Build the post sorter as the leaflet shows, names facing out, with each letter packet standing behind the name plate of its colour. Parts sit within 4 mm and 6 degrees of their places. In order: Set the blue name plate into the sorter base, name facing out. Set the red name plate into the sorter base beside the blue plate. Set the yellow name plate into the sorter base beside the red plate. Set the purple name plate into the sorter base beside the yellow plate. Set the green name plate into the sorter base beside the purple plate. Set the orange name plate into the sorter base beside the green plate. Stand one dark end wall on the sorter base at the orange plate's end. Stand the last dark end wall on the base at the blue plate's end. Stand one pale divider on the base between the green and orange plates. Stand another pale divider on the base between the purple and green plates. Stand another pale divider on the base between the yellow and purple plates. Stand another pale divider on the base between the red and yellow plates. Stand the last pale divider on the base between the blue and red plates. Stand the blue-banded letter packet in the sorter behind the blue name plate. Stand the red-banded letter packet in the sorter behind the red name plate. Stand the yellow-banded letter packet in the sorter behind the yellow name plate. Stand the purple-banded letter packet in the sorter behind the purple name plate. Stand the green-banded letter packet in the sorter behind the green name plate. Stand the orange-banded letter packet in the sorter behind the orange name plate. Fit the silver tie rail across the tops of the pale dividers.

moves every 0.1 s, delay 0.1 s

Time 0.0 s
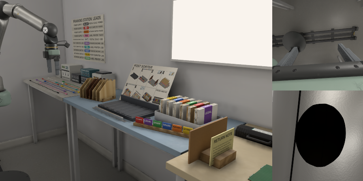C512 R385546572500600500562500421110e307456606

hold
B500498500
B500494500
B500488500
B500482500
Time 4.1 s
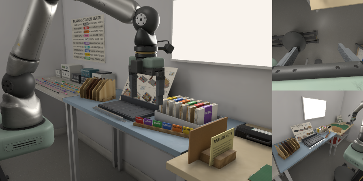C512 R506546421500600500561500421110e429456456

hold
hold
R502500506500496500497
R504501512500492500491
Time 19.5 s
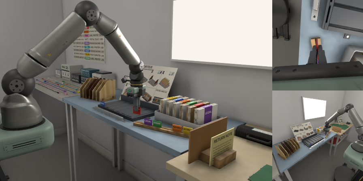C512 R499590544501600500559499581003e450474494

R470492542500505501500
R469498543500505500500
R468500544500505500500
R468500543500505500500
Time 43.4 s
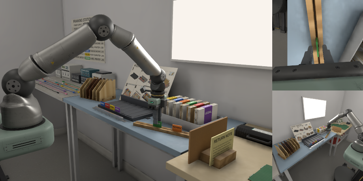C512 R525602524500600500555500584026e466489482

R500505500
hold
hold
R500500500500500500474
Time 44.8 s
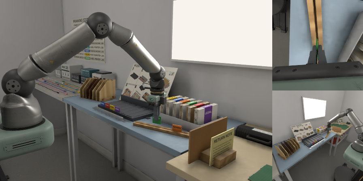C512 R524596525500600500555500584003e463485482

R473482530500505500500
R468492536500506500500
R465498539500507501500
R465500540500507501500
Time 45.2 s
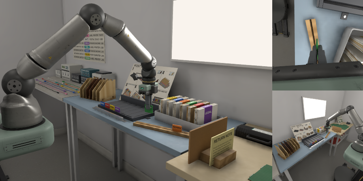C512 R513586537501600500561499579003e456478488

R465500540500507500500
R464500539500507500500
R465500539500507500500
R465502539500507500500
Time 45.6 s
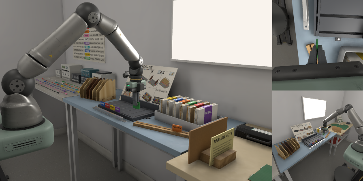C512 R497587555500600500569500572003e450475498

R466507537500506500500
R473517530500505500500
R481525521501504500500
R490525511
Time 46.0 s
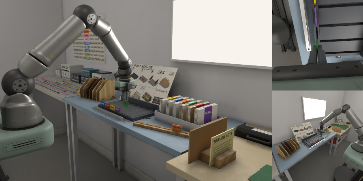C512 R483590571500600500576500565003e445477510

R496520505
R499511502
R500503500500500500500
hold
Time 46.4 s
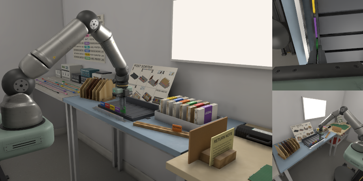C512 R480599574500600501577500564003e446481514

hold
R500500500
R500501500
R500503501499500500500
R500505500
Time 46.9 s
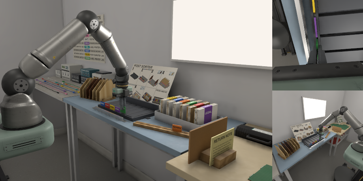C512 R480599574500600500577500564003e447481514

R500505500
R500505500
R500505500
R500506500
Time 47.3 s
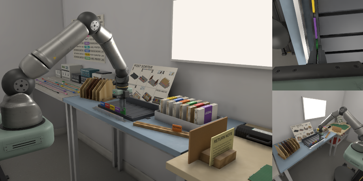C512 R480601574500600500577500564003e447482515

R500506500
R500505500
R500503500
hold
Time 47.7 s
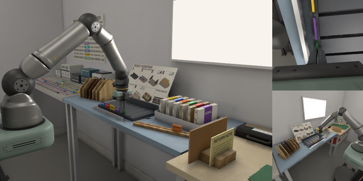C512 R480604574500600499577500564003e448484516

hold
R500501500500500500523
hold
hold
hold
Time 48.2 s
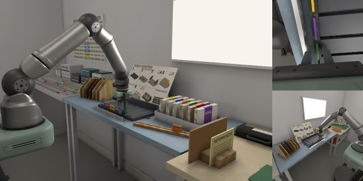C512 R480604574500600500577500564026e448484516

R501495499
R502486498
R507481493500499500500
R516481484500498500500
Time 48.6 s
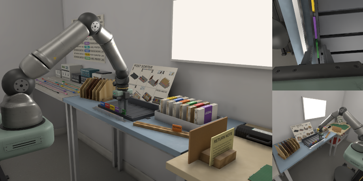C512 R481601574500600500577500564026e447482515

R525486476500497500500
R532493469500496500500
R537499465500495500500
R538501464500495501500
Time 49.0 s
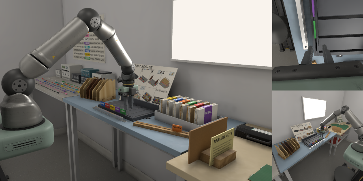C512 R491595563500600500574500567026e450479506

R537500464500495500500
R537500464500495500500
R537500464500495500500
R538500465500496500500
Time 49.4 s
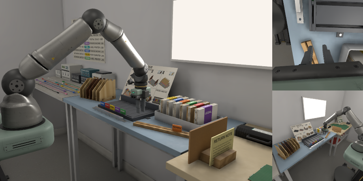C512 R508595547500600500569500573026e457482496

R537500465500496500500
R537501464500495499500
R538500463500495499500
R538500464500495500500
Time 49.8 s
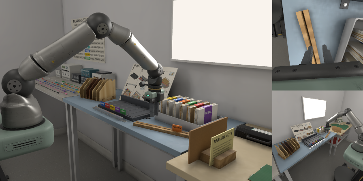C512 R525596531500600500563500578026e464487486

R537500465500495500500
R535500467500496500500
R529500472500497500500
R521501479500497499500
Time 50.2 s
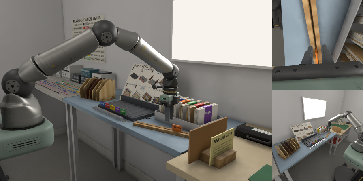C512 R541595515499600500557500582026e470495478

R513500487
hold
hold
hold
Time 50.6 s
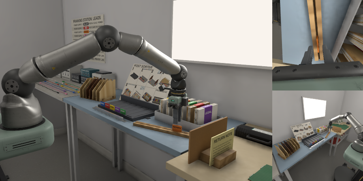C512 R547596509500600500555500583026e472499475

hold
R500509500
R500517500
R500519500
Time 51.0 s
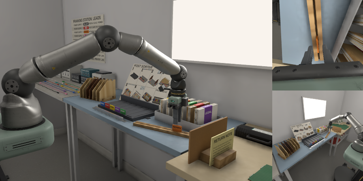C512 R547597509500600500555500583026e473500475

R500516500
R500511500
R500505500
hold
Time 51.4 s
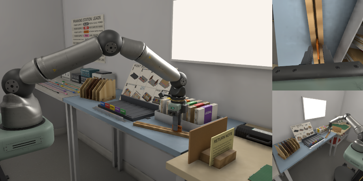C512 R547604509500600500555500583026e474503476

hold
R500500500500501500474
hold
hold
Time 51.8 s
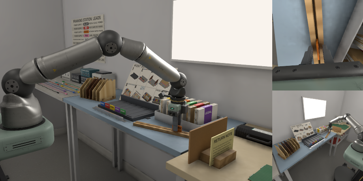C512 R547604509500600500556500583011e474503476

hold
hold
hold
R500490501
R498478502
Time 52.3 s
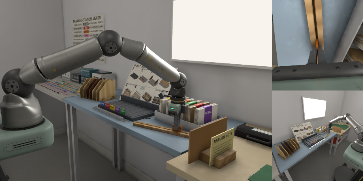C512 R547604509500600500556500583003e474503476

R492466507
R485461513500502501500
R477465522500504501500
R469475529500505501500
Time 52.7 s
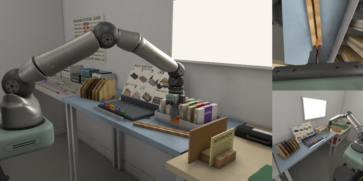C512 R544591512500600500557500582003e470494476

R464486533500505500500
R462494535500505500500
R462498535500506500500
R461500536500506501500
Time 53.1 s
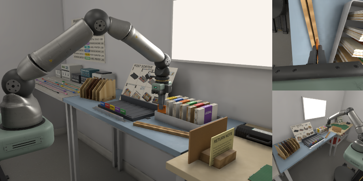C512 R529583527500600500563500578003e461483482

R461500536500505501500
R461500536500505500500
R461500535500506500500
R461500536500506500500
